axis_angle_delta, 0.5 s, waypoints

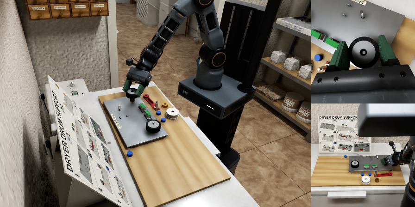R 511 -89 79, 73 24 -64, 32 -95 0, 56. Camera 1056 629 657, -57 -58 -58, -74 67 6

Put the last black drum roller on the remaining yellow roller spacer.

position: 0.0 0.0 -1.5; gripper: 4.7
